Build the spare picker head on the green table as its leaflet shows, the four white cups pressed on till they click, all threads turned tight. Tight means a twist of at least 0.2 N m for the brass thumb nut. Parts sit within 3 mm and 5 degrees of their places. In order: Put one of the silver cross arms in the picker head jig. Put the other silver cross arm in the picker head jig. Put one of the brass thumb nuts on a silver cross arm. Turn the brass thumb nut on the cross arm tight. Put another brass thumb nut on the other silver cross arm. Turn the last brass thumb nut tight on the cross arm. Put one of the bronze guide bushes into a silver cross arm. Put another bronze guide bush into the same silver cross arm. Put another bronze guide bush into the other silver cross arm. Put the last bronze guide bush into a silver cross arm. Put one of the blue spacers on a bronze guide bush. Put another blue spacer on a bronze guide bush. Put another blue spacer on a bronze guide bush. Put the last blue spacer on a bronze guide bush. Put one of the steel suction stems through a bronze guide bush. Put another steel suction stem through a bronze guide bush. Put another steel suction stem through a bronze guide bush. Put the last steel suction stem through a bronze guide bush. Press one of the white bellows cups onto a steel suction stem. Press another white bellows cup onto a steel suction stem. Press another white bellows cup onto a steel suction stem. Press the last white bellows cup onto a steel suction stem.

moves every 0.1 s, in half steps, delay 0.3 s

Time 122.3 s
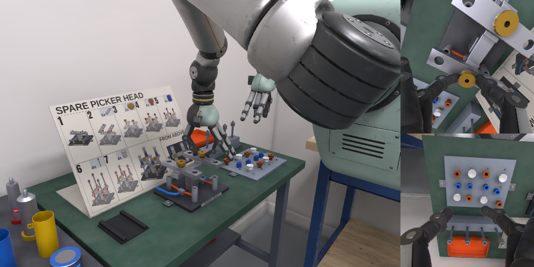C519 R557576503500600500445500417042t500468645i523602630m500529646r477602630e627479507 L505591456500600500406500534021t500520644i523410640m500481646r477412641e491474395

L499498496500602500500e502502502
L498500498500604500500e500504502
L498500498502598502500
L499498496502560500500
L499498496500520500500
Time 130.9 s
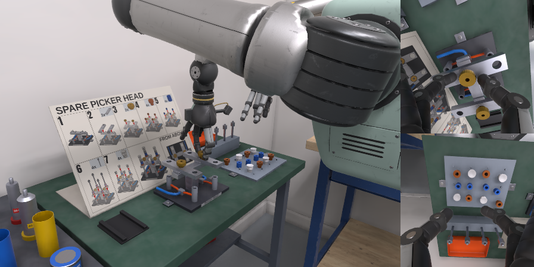C519 R557576503500600500445500417042t500468645i523602630m500529646r477602630e627479507 L505591456500600500550500414031t500525645i523402633m500476647r477397629e478494392

hold
hold
L501500496500504500500t500498500m500502500
L501500496500508500500t500494500m500505500
Lm500505500
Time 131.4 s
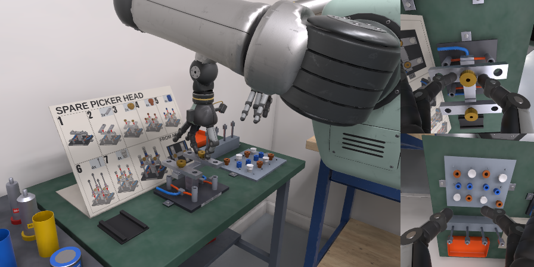C519 R557576503500600500445500417042t500468645i523602630m500529646r477602630e627478507 L505590457500600500565500424031t500525645i523402633m500476647r477397629e479494393

L498498498502510500500t500498499m500503499
L498500498502546500500t500496498i500497497m500506498r500502502e506486501
L498500498500586500500t500493497i500501500m500510496r500506505
L501498496500604500500t500492497i500503503m500511496
L500498498500608500500t500491497i500504503m500511496r500506505e516470503
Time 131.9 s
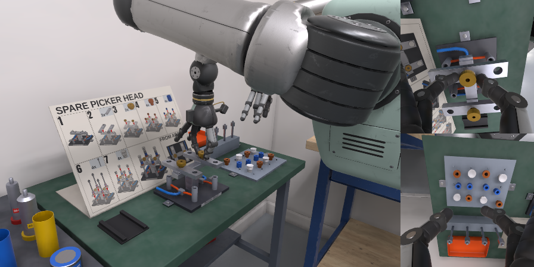C519 R557576503500600500445500417042t500468645i523602630m500529646r477602630e627478507 L505591456500600500561500420024t500522645i523402633m500480647r477397629e478493392

L501498496500610500500i500504502r500506505
L501498496500610502500t500492498i500504502r500506505
L501498496500608502500i500506504r500507505
L501498496500612500500i500507504e521470506
L501498496500610500500
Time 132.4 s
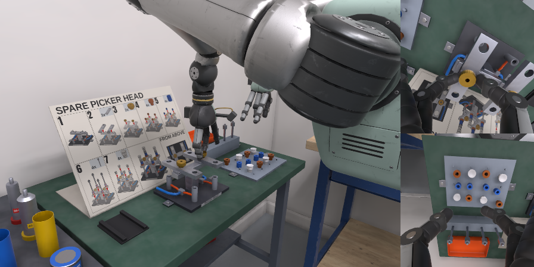C519 R557576503500600500445500417042t500468645i523602630m500529646r477602630e627479507 L505591456500600500462500407021t500521644i523409638m500482646r477405636e482486393

L499498496500608500500
L499500496500608500500i500504502r500502501e525474507
L501500496500610502500i500505502
L501500496500610502500
L499500496500610500500i500503501m500512496r500503502e509492504
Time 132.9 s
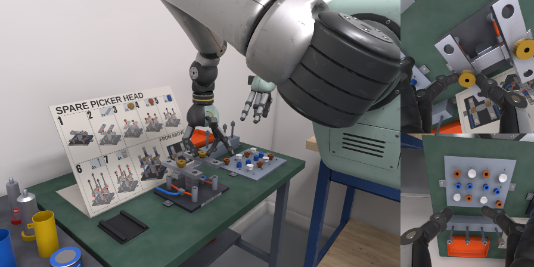C519 R557576503500600500445500417042t500468645i523602630m500529646r477602630e627478507 L505591457500600500401500486021t500520644i523417643m500481646r477411640e487479394

L499500496500610500500e496506499
L499500496500608500500e500506502
L499500496500610500500r500501500e502502502
L499500496500604500500e503500505
L499500496500564500500
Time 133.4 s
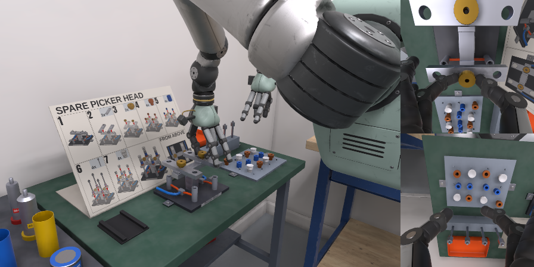C519 R557576503500600500445500417042t500468645i523602630m500529646r477602630e627479507 L505591457500600500437500578021t500520644i523422645m500481646r477415642e491474395

L499500496500522500500r500502501
Lr500504502
hold
Lt500495498m500509497r500502501
L498498498500498500500t500498499m500503499r500499499
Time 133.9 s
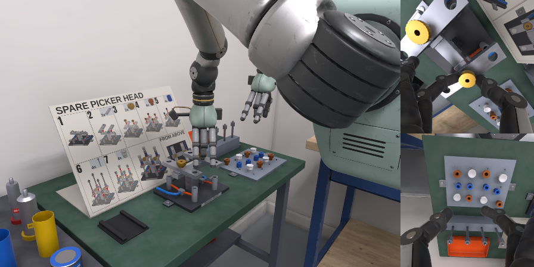C519 R557576503500600500445500417042t500468645i523602630m500529646r477602630e627478507 L505591456500600500492500600021t500520644i523422645m500481646r477416642e492473395

L498498498500488500500t500501500m500499500r500498499
L498498498500456500500
L498498498500422500500t500501500m500499500
L500498498500408500500m500499500r500499500
L502498498500406500500t500502500m500498500
L503498496502406500500
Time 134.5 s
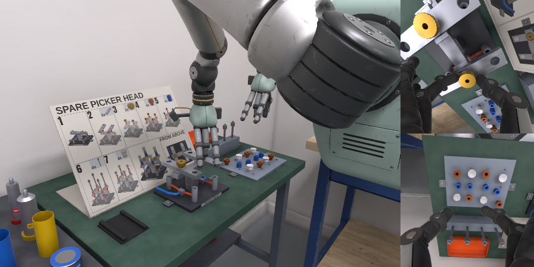C519 R557576503500600500445500417042t500468645i523602630m500529646r477602630e627478507 L505591456500600500470500595025t500522645i523422645m500480646r477417643e491474395

L501498496500404500500
L500498498500404500500t500501500i500495498r500497498e487524501
L498498498500404500500t500501500i500486492m500499500r500491494
L500498498500404500500t500501500i500483491r500490493
L501500496500406500500t500501500i500484490r500489492
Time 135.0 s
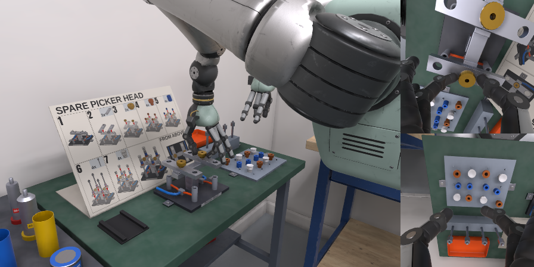C519 R557576503500600500445500417042t500468645i523602630m500529646r477602630e627479507 L505591456500600500407500536028t500524645i523422645m500478646r477416643e484482393

L501498496502404500500t500501500i500489492r500490492e490524500
L500498498502406500500i500494495r500492493
L500498498500404498500i500497497r500494495
L501498496500412498500i500496496
L499500496500446500500
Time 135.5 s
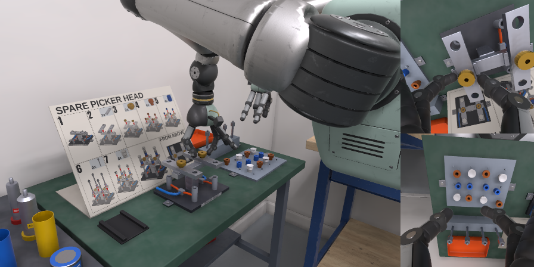C519 R557576503500600500445500417042t500468645i523602630m500529646r477602630e627479507 L505591456500600500410500457030t500525645i523401633m500477646r477404634e481488393

hold
L500498498500498500500
hold
Lt500499500
L501498496500504500500t500495500m500504500
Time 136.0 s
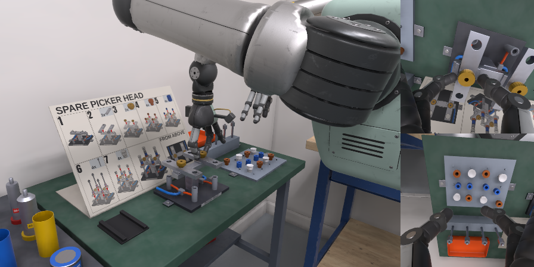C519 R557576503500600500445500417042t500468645i523602630m500529646r477602630e627479507 L505591456500600500451500413031t500525645i523401633m500477646r477397629e478494392

L502500498500506500500m500507500
L502500498t500495500m500504500e505492503
L501498496502508500500t500499500m500499500e504492501
L501498496500538500500t500489496i500498498m500515494r500503502
L501500496500566500500t500478491i500501500m500531485r500505505
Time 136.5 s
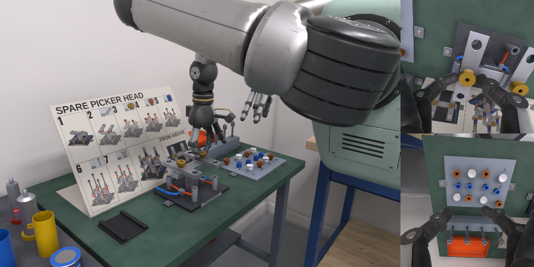C519 R557576503500600500445500417042t500468645i523602630m500529646r477602630e627479507 L505591457500600500449500414024t500522645i523401633m500480646r477397629e479493393

L500498498500562500500t500471485i500503503m500541475r500506505
L500498498500546500500i500504503m500540476r500506505
L500498498500538500500t500472486i500504503m500540476r500508506
L501498496502536500500i500504503r500505504
L501498496502536500500i500505503e507488504
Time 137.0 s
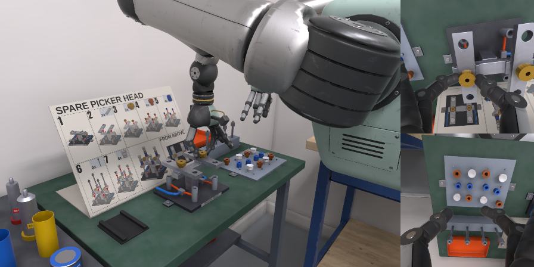C519 R557576503500600500445500417042t500468645i523602630m500529646r477602630e627479507 L505591456500600500421500439020t500519644i523405636m500482645r477400632e480490393

L500498498500538500500
L500498498500538502500
L501498496500536500500i500504502r500501500
L501498496500536500500i500505503
L501498496500536500500i500505503r500502501
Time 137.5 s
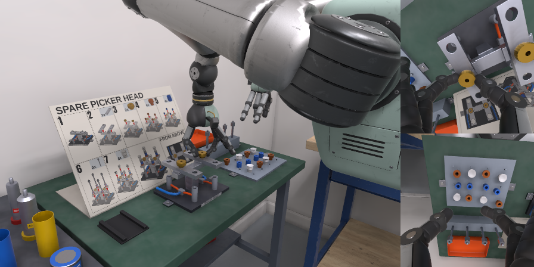C519 R557576503500600500445500417042t500468645i523602630m500529646r477602630e627478507 L505591456500600500404500471019t500519644i523412640m500482645r477411640e481487393

L501498496500538500500i500504502r500505503
L500498498500536500500
L500498498500528502500
L501498496500518502500i500502501r500502501e509490504
L501498496500514500500
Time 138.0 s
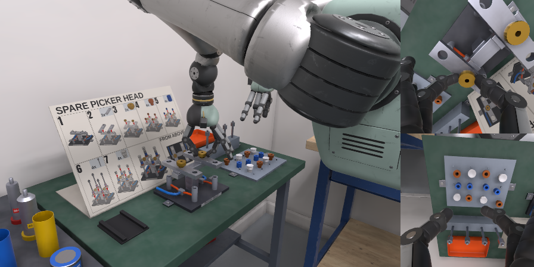C519 R557576503500600500445500417042t500468645i523602630m500529646r477602630e627479507 L505591456500600500400500508019t500519644i523418644m500482645r477414642e482485393

L501498496500514500500
L501498496500512500500i500502500r500501500
L501498496502512500500
L501498496502514500500i500502500r500502501
L501498496500496500500r500503501
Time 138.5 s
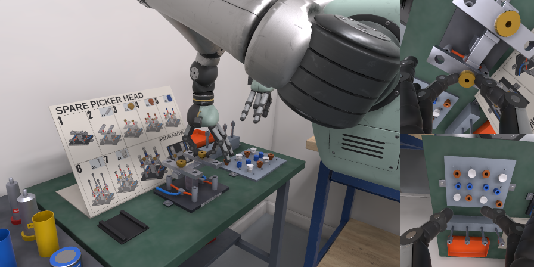C519 R557576503500600500445500417042t500468645i523602630m500529646r477602630e627479507 L505591456500600500403500524019t500519644i523420645m500482645r477417643e484483394

hold
hold
L500498498500502500500
hold
Lt500482492m500528487r500501500
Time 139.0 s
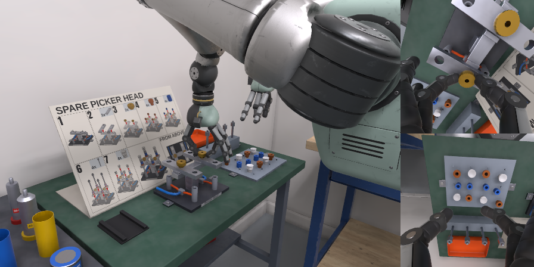C519 R557576503500600500445500417042t500468645i523602630m500529646r477602630e627479507 L505591456500600500403500524019t500519644i523423645m500482645r477421645e484483393

Lt500496499m500507498r500501500
Lt500501500m500500501r500499500
Lm500499500r500499500
Lt500500499
Lt500500499m500500499
Lt500504500i500497499m500497500r500497499
L501498496t500509500i500489495m500492500r500489494
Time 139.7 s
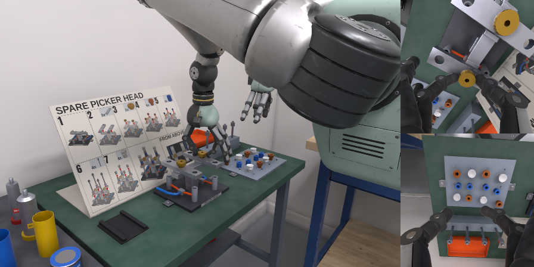C519 R557576503500600500445500417042t500468645i523602630m500529646r477602630e627479507 L505591457500600500403500525024t500521644i523423645m500480646r477421645e484483393

R497498495 L501492496t500513501i500486492m500488501r500485491
R486496491 L501480496i500484490r500484490
R469500483 L499470494i500485490r500488491
R450514477 L494456489i500489492m500498500r500492493
R434528472 L490444478i500494495r500496496
R427540469500498500500 L480438457i500498498r500498498
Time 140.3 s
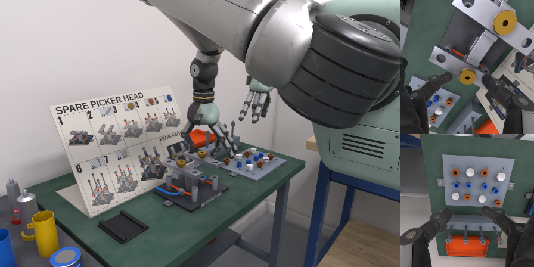C519 R555575503500600500445500417042t500468645i523602630m500529646r477602630e626478507 L505588456500600500403500525047t500533645i523407636m500468647r477404635e484482393

R425550466e412532500 L470438439i500496496e480456437
R431558469e418546501 L464444425i500496496
R438564473 L460452418
R453566478 L459462414
R468562485500498502500 L457468412
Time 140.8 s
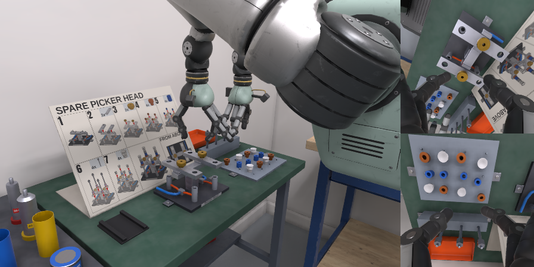C519 R536586495501600500445501416042t500468645i523602630m500529646r477602630e605481506 L500573446500600500403500525050t500535645i523401632m500467647r477404635e481473381

R483548492 L457472412498500502500e481486412
R497530495 L457476412e485488413
L459480412e486498409
R502502498 L455484409e489504406
L455490409e492510409
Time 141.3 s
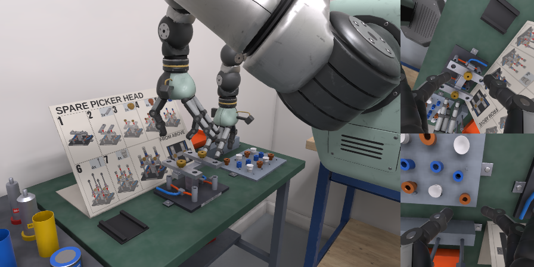C519 R527602492501600500446500416042t500468645i523602630m500529646r477602630e590493506 L489565425500600500403500525050t500535645i523401633m500467647r477404635e473467356

L457494412e493516413
L461500421e497520424
L469506434500500502500e498522440
L479510455e498518461
L489512475
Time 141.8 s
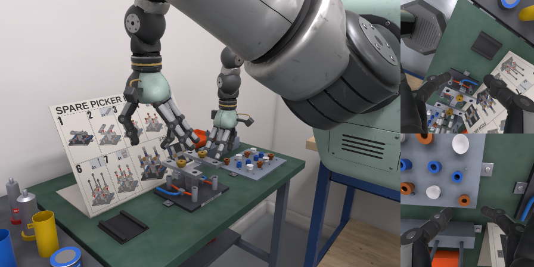C519 R527603491500600500446500416042t500468645i523602630m500529646r477602630e589494506 L476561398500600500403500525050t500535645i523401633m500467647r477404635e471469329

hold
hold
L502498500
L502498498
R504502499t500502500m500498500
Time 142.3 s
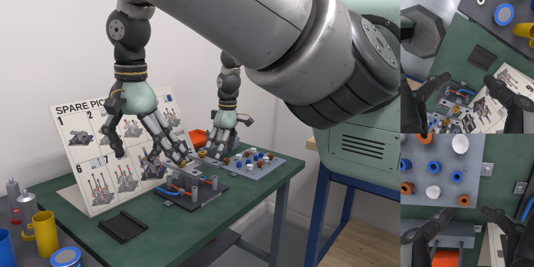C519 R527603491500600500446500416042t500468645i523602630m500529646r477602630e589494506 L472564390500600500403500525050t500535645i523401633m500467647r477404635e471473318

R508516500t500505500m500495500
R512530500t500509500m500492500
R510534502t500511500m500490500
R506530501t500511500m500490500
R504516501t500502499i500500499m500496499r500500499
Rt500506498i500498502m500491497r500498502
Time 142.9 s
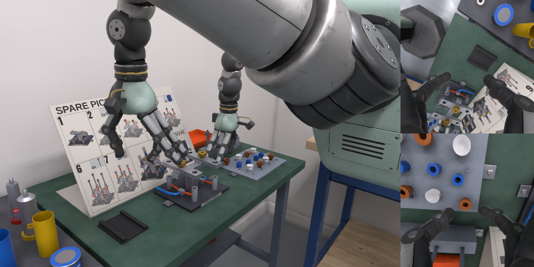C519 R528607492500600500446500416034t500472645i523602630m500524646r477602630e590496507 L472564390500600500403500525050t500535645i523401633m500467647r477404635e471473318

R502498498t500508497i500494505m500488495r500494505
Rt500508498i500493505m500489497r500493505
Ri500493505r500493505
Ri500493505m500490497r500493505
Rt500507498i500493504m500489496r500493504
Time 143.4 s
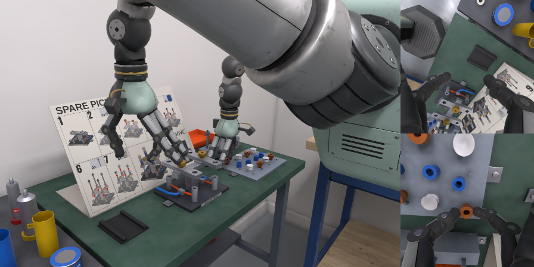C519 R528611492500600500446500416018t500480644i523599633m500516645r477599633e589498507 L472564390500600500403500525050t500535645i523401633m500467647r477404635e471473318

R502494498i500493504r500493504
R502484498
R502470498i500494503r500494503
R501456496500502500500e503472495
R498444489i500495502r500495502e504466493
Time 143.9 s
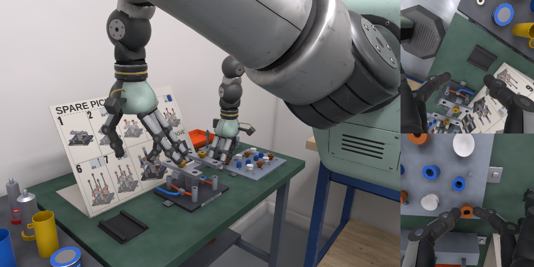C519 R528611492500600500446500416016t500481644i523587640m500516646r477587640e589498507 L472564390500600500403500525050t500535645i523401633m500467647r477404635e471473318

R491428476500504500500i500496502r500496502e499460487
R484422460500504500500e490458482
R475426442500504500500
R472438429500504500500
R466448419500504500500
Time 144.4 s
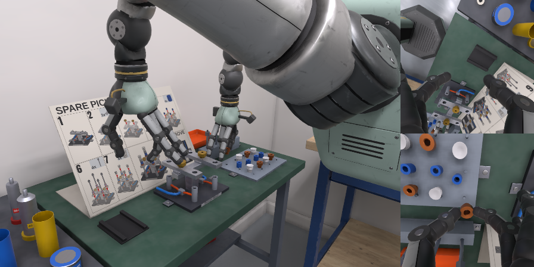C519 R527598489500600500445500417016t500481644i523579644m500516646r477579644e591490506 L472564390500600500403500525050t500535645i523401633m500467647r477404635e471473318

R462460415500504498500
R463468413500506498500e439482457
R461476410500506500500e440486455
R461484410500504502500e440494453
R461490410498504502500e439500451
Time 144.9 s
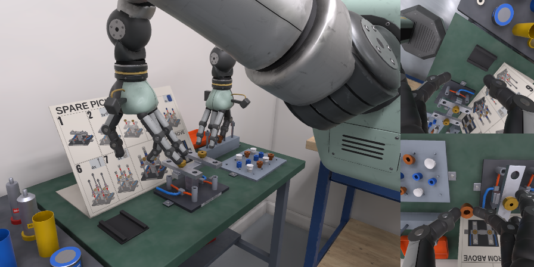C519 R518582470500600500441500419016t500481644i523578645m500516646r477578645e581482498 L472564390500600500403500525050t500535645i523401633m500467647r477404635e471473318

R461496410498504500500
R462504415500504500500
R467516422500504500500
R476522438
R486524460500502502500
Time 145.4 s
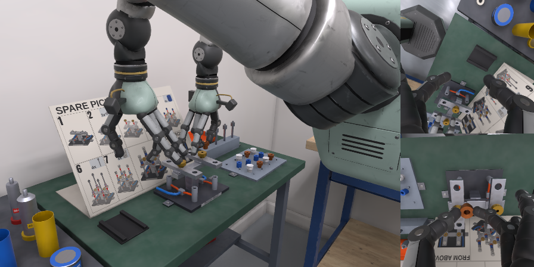C519 R507578446500600500438500422016t500482644i523578645m500516646r477578645e565480484 L471564390500600500403500525050t500535645i523401633m500467647r477404635e471473318

R494522480
hold
hold
hold
hold
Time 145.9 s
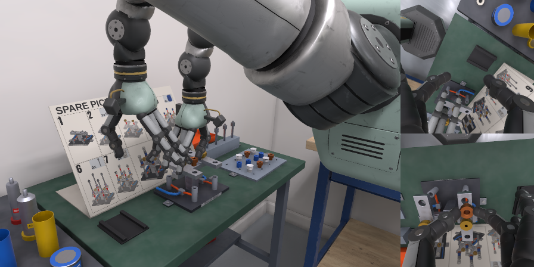C519 R500584431500600501436501424016t500482644i523578645m500516646r477578645e554485474 L471564390500600500403500525050t500535645i523401633m500467647r477404635e471473318

hold
hold
hold
R505500503
hold
R504498501
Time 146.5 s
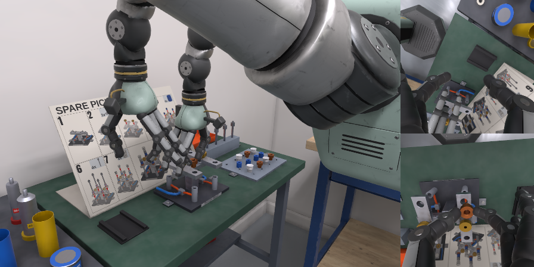C519 R500584431500600501436500424016t500482644i523578645m500516646r477578645e554485474 L471564390500600500403500525050t500535645i523401633m500467647r477404635e471473318

hold
hold
R504500501498500502500
R505504503495500503500
R507508504
R507508504497500504500
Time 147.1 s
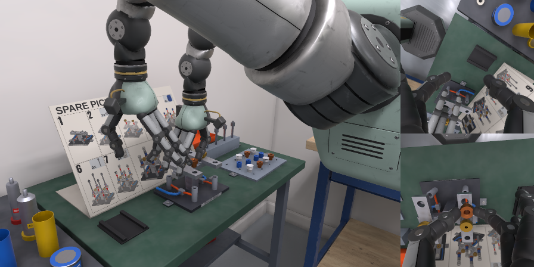C519 R500585431500600500436500424016t500482644i523578645m500516646r477578645e554485475 L471564390500600500403500525050t500535645i523401633m500467647r477404635e471473318

R504506503
R504506501
R504508499
R504508501
R502508500e498500498
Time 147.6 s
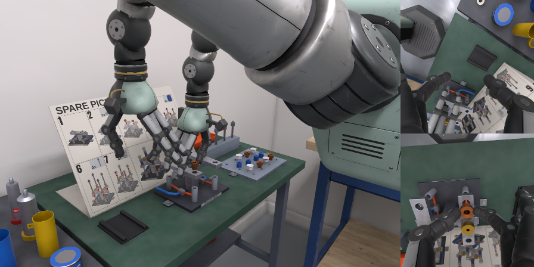C519 R501587432498600498435497424016t500482644i523578645m500516646r477578645e556487478 L472564390500600500403500525050t500535645i523401633m500467647r477404635e471473318

R502508500
R504506501
R504506501
R504508501
R502508500
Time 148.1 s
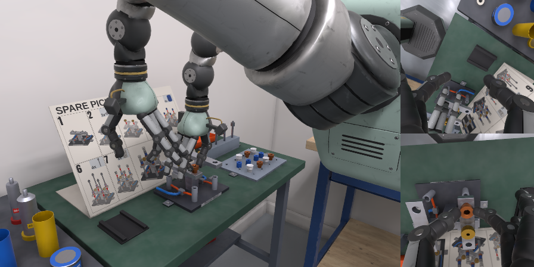C519 R501589432498600498436497424016t500482644i523578645m500516646r477578645e555488478 L471564390500600500403500525050t500535645i523401633m500467647r477404635e471473318

R502506500
hold
hold
Rt500506498
Rt500503499m500495498
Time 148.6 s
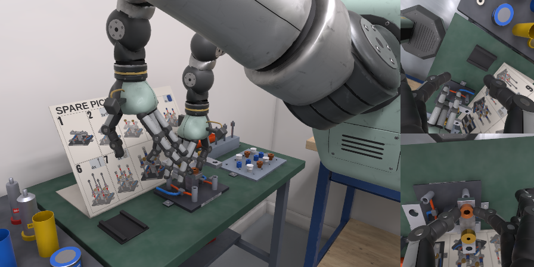C519 R501592432498600498436497424016t500482644i523578645m500516646r477578645e555490478 L471564390500600500403500525050t500535645i523401633m500467647r477404635e471473318

Rt500499500m500501500
hold
R504496501t500499500
R504492501t500499500m500501500
R504484501t500498500m500502500
R505472503500498500500t500494500i500505498m500506500r500505498
R518464514500490500500t500490500i500514492m500510500r500514492
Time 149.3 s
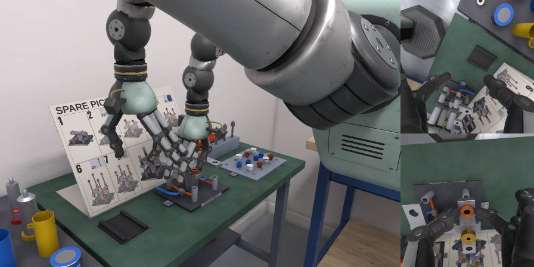C519 R501592432498600498435497424020t500480644i523578645m500517646r477578645e555489478 L471564390500600500403500525050t500535645i523401633m500467647r477404635e471473318

R535462530500482500500i500517490m500509500r500517490
R553470552500476500500i500516489r500516489
R566484567500472500500i500511491r500511491e563476550
R573496572502470500500i500507494r500507494
R575502573502468498500i500505496r500505496
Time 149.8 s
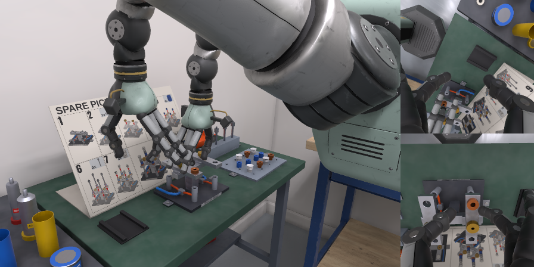C519 R504584435498600498441497419036t500472644i523590639m500526646r477590639e560485481 L471564390500600500403500525050t500535645i523401633m500467647r477404635e471473318

R571508570502470498500
R571512570502470498500
R569516569502470498500e572500539
R571520570502470498500e572502535
R571524570502468498500e573510533
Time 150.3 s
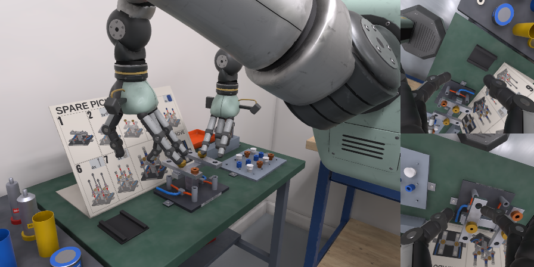C519 R523583455498600498466498406041t500470644i523603629m500528646r477603629e579481496 L472564390500600500403500525050t500535645i523401633m500467647r477404635e471473318

R571528570502468498500e575516532
R570532567502470500500e574520527
R565536562502470500500e572536529
R556542554502472498500e560550527
R546546546502476498500e545548519
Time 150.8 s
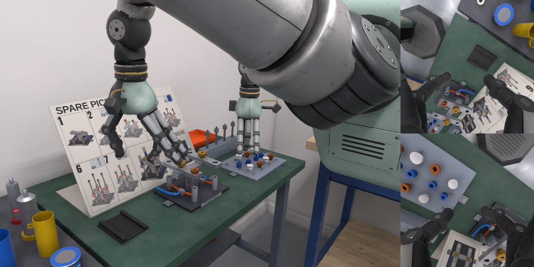C519 R540589472499600499492499400041t500470644i523603629m500528646r477603629e600483506 L472564390500600500403500525050t500535645i523401633m500467647r477404635e471473318

R529540528502482498500e524538513
R516530513502488500500e514540511
R505514503
R502502498500500500500
R500498498
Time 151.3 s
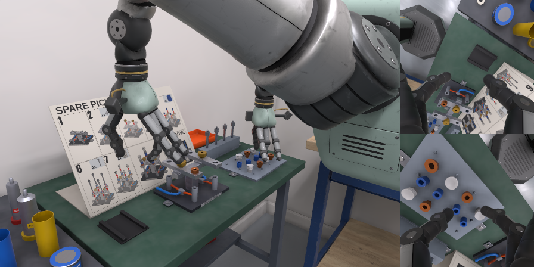C519 R556601487500600500519500402041t500470644i523602629m500528646r477603629e615494512 L472564390500600500403500525050t500535645i523401633m500467647r477404635e471473318

hold
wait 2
R500498498
R501498496
hold
hold
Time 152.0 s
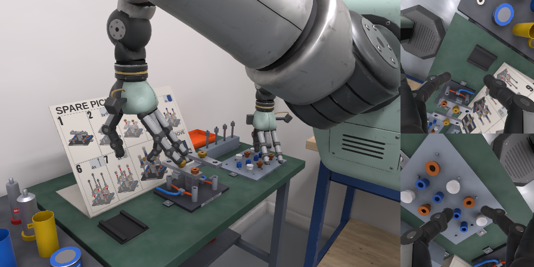C519 R556603488500600500521500402041t500470644i523602629m500528646r477603629e616497513 L472564390500600500403500525050t500535645i523401633m500467647r477404635e471473318

hold
R503516496t500502500m500497500
R503530495t500506500m500494500
R503536496t500509500m500491500
R502532498t500511500m500489500e493528505
